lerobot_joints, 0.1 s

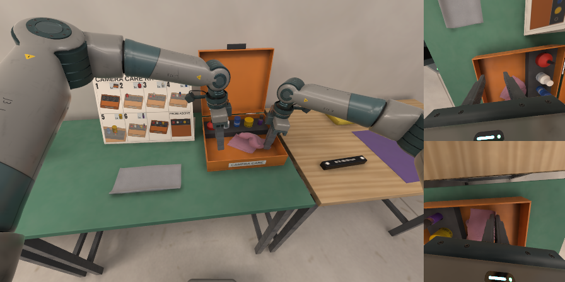R joints 84 42 -88 93 -92 84 -33, 655 -240 38, 1 8 -100, -99 10 0, 3. L joints 107 11 -111 90 -72 68 -11, 612 -31 106, 1 -8 -100, 99 10 0, 53. Torso joints 632. Base. Head 0 44. Camera 139 -2 561, 72 0 -69, 0 -100 0
{"right_j1.pos": 83.8, "right_j2.pos": 41.7, "right_j3.pos": -87.7, "right_j4.pos": 92.5, "right_j5.pos": -92.3, "right_j6.pos": 84.4, "right_j7.pos": -33.4, "right_grip.pos": 3, "left_j1.pos": 106.7, "left_j2.pos": 11.0, "left_j3.pos": -111.4, "left_j4.pos": 90.0, "left_j5.pos": -72.0, "left_j6.pos": 68.1, "left_j7.pos": -11.1, "left_grip.pos": 42, "t1.pos": 631.8, "forward.pos": 0.0, "left.pos": 0.0, "turn_left.pos": 0.0, "pan.pos": 0.0, "tilt.pos": 43.6}

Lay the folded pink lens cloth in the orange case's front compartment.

{"right_j1.pos": 83.4, "right_j2.pos": 42.3, "right_j3.pos": -87.0, "right_j4.pos": 92.2, "right_j5.pos": -91.3, "right_j6.pos": 83.6, "right_j7.pos": -35.4, "right_grip.pos": 4, "left_j1.pos": 106.6, "left_j2.pos": 10.1, "left_j3.pos": -111.6, "left_j4.pos": 88.9, "left_j5.pos": -71.8, "left_j6.pos": 68.0, "left_j7.pos": -8.9, "left_grip.pos": 42, "t1.pos": 631.8, "forward.pos": -0.1, "left.pos": 0.0, "turn_left.pos": 0.0, "pan.pos": -0.2, "tilt.pos": 43.4}
